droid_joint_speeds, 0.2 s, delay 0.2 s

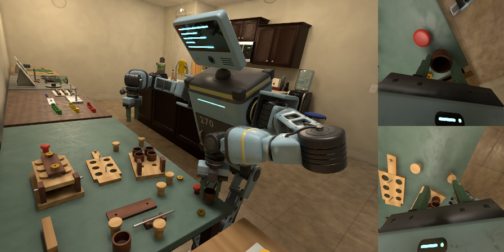R joints 128 83 -96 130 -83 96 -72, 352 -378 172, 0 0 -100, -88 -47 0, 55. L joints 119 51 -115 140 -104 74 -48, 316 203 41, 0 0 -100, -68 74 0, 45. Torso joints 436. Base. Camera 831 620 512, -64 -71 -31, -76 64 10

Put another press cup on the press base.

[0.00, 0.00, 0.00, -0.01, 0.00, 0.00, -0.01, 0.50, 0.27, -0.04, 0.30, 0.04, 0.51, 0.19, 0.06, 0.68, 0.000, 0.000, 0.000, 0.00]
